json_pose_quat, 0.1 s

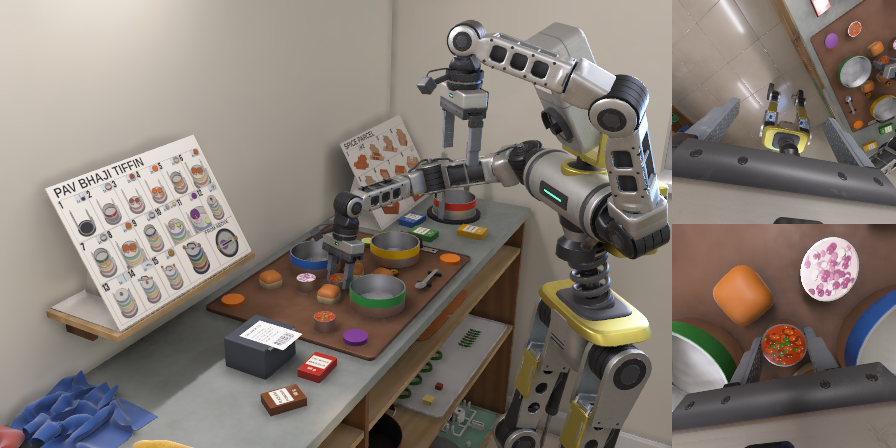R 515 -331 28, 15 8 -99, 45 -89 0, 51. L 389 110 508, 0 0 -100, 0 -100 0, 110. Base. Camera 957 1390 928, -23 -90 -38, -97 25 0
{"right": {"position": [0.515, -0.331, 0.028], "rotation": [0.020, -0.969, -0.233, -0.080], "gripper": 0.051}, "left": {"position": [0.389, 0.110, 0.508], "rotation": [0.000, 1.000, 0.001, 0.000], "gripper": 0.110}, "base": [0.000, 0.000, 0.000]}

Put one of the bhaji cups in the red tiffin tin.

{"right": {"position": [0.515, -0.331, 0.036], "gripper": 0.041}}
